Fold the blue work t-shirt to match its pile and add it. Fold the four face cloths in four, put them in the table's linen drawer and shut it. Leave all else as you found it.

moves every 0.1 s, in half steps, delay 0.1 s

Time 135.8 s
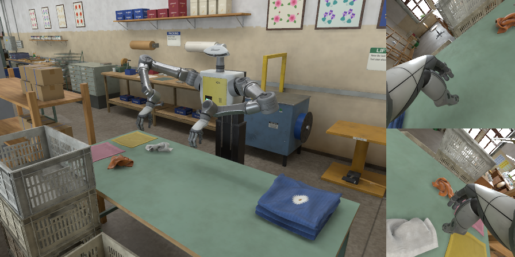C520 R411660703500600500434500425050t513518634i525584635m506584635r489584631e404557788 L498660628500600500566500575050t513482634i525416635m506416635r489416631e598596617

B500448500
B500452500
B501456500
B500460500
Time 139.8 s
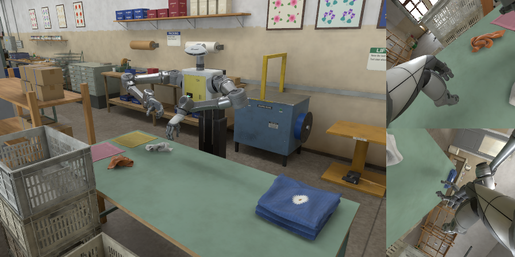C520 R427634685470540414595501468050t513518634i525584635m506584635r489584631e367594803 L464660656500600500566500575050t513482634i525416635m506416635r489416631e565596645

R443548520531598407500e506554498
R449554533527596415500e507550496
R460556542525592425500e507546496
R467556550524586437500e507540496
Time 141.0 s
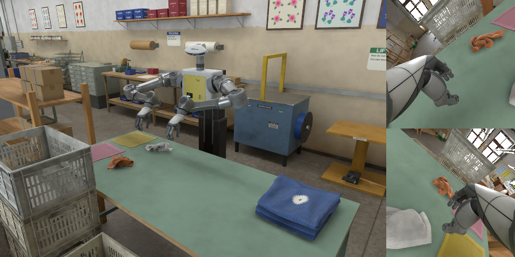C520 R409663709497600496443495418050t513518634i525584635m506584635r489584631e370617803 L464660656500600500566500575050t513482634i525416635m506416635r489416631e565596645

hold
hold
R501498502
hold
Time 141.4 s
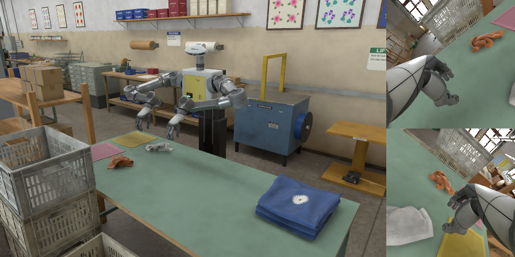C520 R408665712500600500434500425050t513518634i525584635m506584635r489584631e370618803 L464660656500600500566500575050t513482634i525416635m506416635r489416631e565596645

hold
B500497500
B498488500
B497475500
R497498508 B495463499
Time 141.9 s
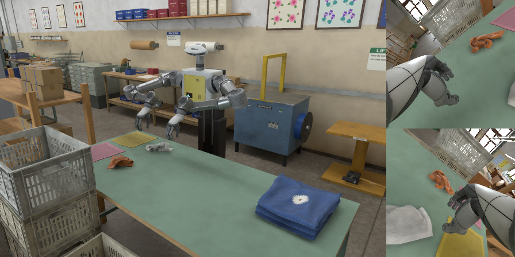C520 R407665714500600500434500425050t513518634i525584635m506584635r489584631e369618804 L463660658500600500566500575050t513482634i525416635m506416635r489416631e564596646

B494452499
B493443499
B492437499
B492433499
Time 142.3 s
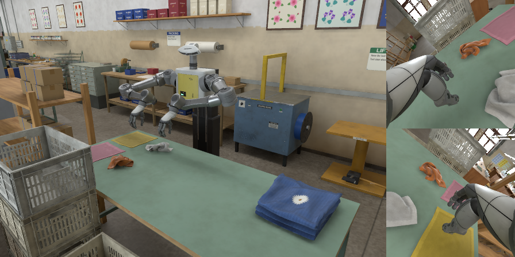C520 R392665730500600500434500425050t513518634i525584635m506584635r489584631e357617819 L448660674500600500566500575050t513482634i525416635m506416635r489416631e550596660

B491432499
B492432499
B492436499
B493442499
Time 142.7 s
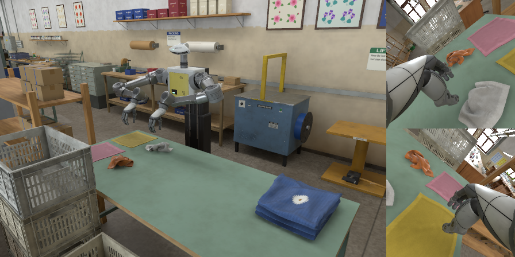C520 R374665751500600500434500425050t513518634i525584635m506584635r489584631e338618839 L429660695500600500566500575050t513482634i525416635m506416635r489416631e532596681

B493451499
B495462499
B497473500
B499486500
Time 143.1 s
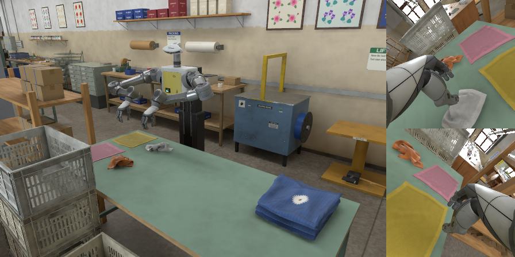C520 R360665767500600499434500425050t513518634i525584635m506584635r489584631e325618855 L416660710501600499566500575050t513482634i525416635m506416635r489416631e518596696

hold
hold
hold
hold
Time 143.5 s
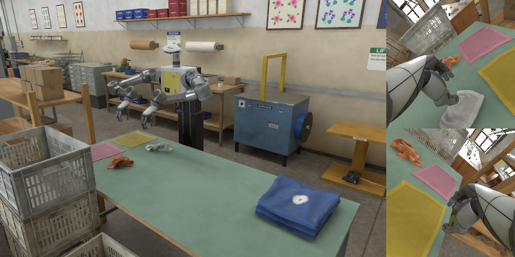C520 R360665767500600500434500425050t513518634i525584635m506584635r489584631e322618858 L415660710500600500566500575050t513482634i525416635m506416635r489416631e515596699

hold
hold
hold
hold
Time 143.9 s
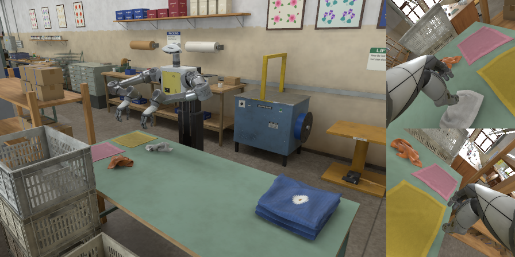C520 R359665767500600500434500425050t513518634i525584635m506584635r489584631e322618858 L415660711500600500566500575050t513482634i525416635m506416635r489416631e515596699

L497500508
L487504519
R500504503 L474512534
R498508504 L466520546
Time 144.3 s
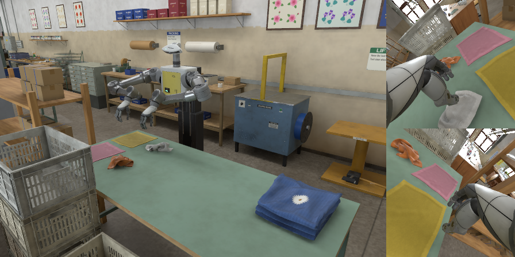C520 R359665767500600500434500425050t513518634i525584635m506584635r489584631e322618858 L413661713500600500566500575050t513482634i525416635m506416635r489416631e513597699

R500516506498498501500 L460528554498500501500
R501524507 L458536558e432548504
R501532507 L462544557498498501500e434548507
R501536507 L468548555e438550512
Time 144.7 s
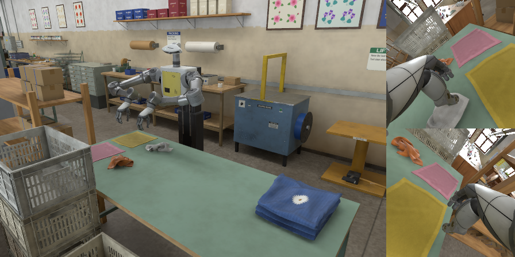C520 R359669768499600499434499425050t513518634i525584635m506584635r489584631e323620859 L405667724500600499566501575050t513482634i525416635m506416635r489416631e501605699

R502542509498500501500 L474554549498500501500e449554515
R505550509 L477558547e456554517
R506562510498500501500 L483564541e467558521
R506572510498500501500 L489570536500500503500e474558522
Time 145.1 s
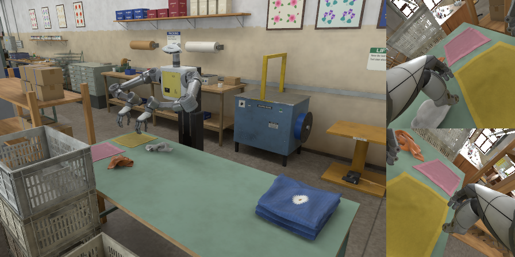C520 R359677769499600499434498425050t513518634i525584635m506584635r489584631e324625861 L400677732499600498566502575050t513482634i525416635m506416635r489416631e490615702

R504570507 L494568524e487550519
R503560503 L499560511
R501544502 L501544502
R501528502 L500528500
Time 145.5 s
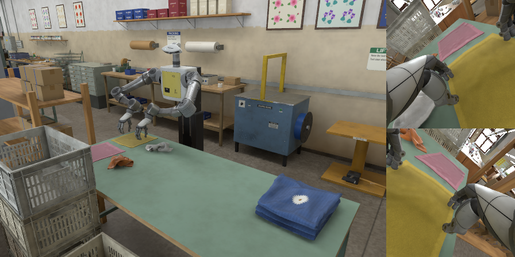C520 R360692770498600498435498424050t513518634i525584635m506584635r489584631e327633864 L398692737498600498566502575050t513482634i525416635m506416635r489416631e487626706

R501512502 L501512502
hold
hold
hold
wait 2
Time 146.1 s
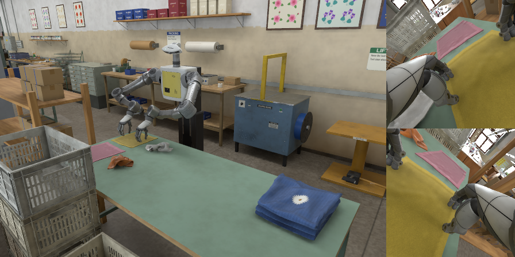C520 R360695770498600498434498425050t513518634i525584635m506584635r489584631e328635865 L398695737498600498566502575050t513482634i525416635m506416635r489416631e487628707

L502498499
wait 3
R501502502 L501502502
R501508502 L501510502
R501510502 L501516502
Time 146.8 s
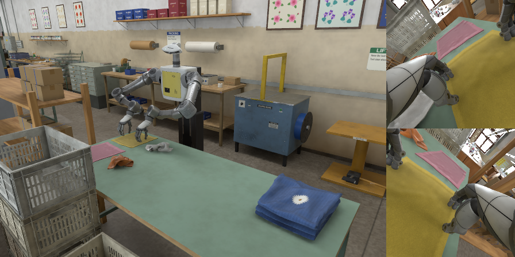C520 R360695770498600498434497425050t513518634i525584635m506584635r489584631e328635865 L398695737498600498566502575050t513482634i525416635m506416635r489416631e487628707

R501508502 L501516502
L503514500
R503502500 L501510502
R503502500 L501508502
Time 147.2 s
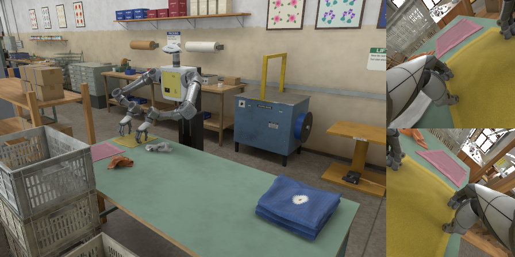C520 R360697770498600498434498425050t513518634i525584635m506584635r489584631e329636865 L398698737498600498566502575050t513482634i525416635m506416635r489416631e488630707

R501502502
R501502502 L501504502
hold
R501502502 Li500501500
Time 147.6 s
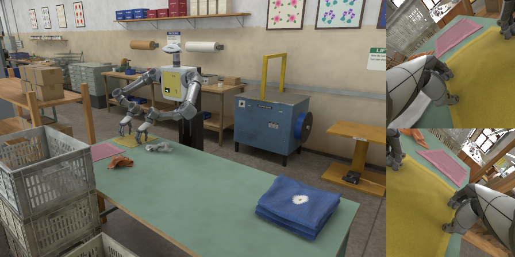C520 R360698771498600498434497425050t513518634i525584635m506584635r489584631e329637865 L398699737498600499566502575050t513482634i525416635m506416635r489416631e488631708

R500504500 L503502500m500500501
R500506500
R501506502
R501504502
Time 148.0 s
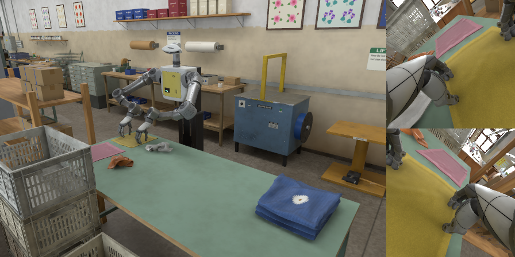C520 R360699770498600498434498425050t513518634i525584635m506584635r489584631e329637865 L398699737498600499566502575050t513482634i525417635m506416635r489416631e488631708

R501504502 L501504502
hold
Li501500500m501500500
hold
Rt500500499 Lt500499501
Rm501500499
Rt501504500i500497500m500496500r500496500 Lt501497500i499504500m500504500r500504500
Ri500495500m500495500r500495500 Lt501494500i499505500m499505500r500505500
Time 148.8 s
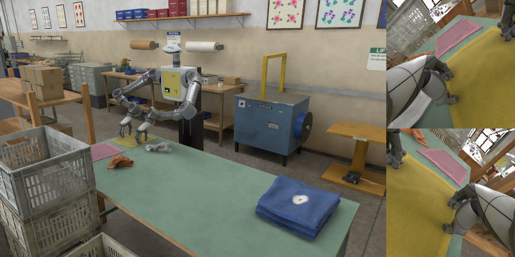C520 R360699771498600498434498425050t513518633i525584635m507584635r489584631e329638865 L398699737498600499566502575049t513482635i526417635m507417635r489416631e488631708

Rr500495500 Li500505500m499505500r500505500
R500504500t501504500i500495500m500495500r500495500 Li500505500m500505500r500505500
Rt501504500i500495500m500495500r500495500 Lt501494500i500505500m500505500r500505500
Rt501505500i500495500m500495500r500495500 L503504500t501494500i500505500m500505500r500505500
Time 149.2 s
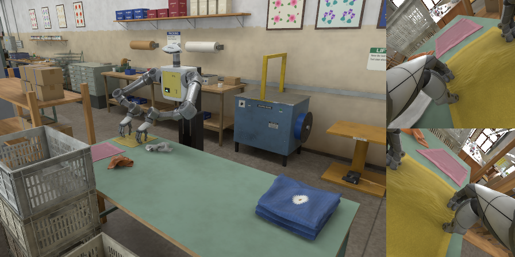C520 R360699771498600498434498424042t513519634i525578635m506577635r489577631e329638865 L398699737498600499566502575040t514479635i525423635m507423635r489423631e488631708

Ri500495500m500495500r500495500 Lt501493500i500505500m500505500r500505500
Rt501505500i500495500m500495500r500495500 Lt501493500i500505500m500505500r500505500
R501502502t501505500i500495500m500495500r500495500 Lt501493499i500505500m500505500r500505500
Rt501506500i500495500m500495500r500495500 Lt501492499i500505500m500505500r500505500
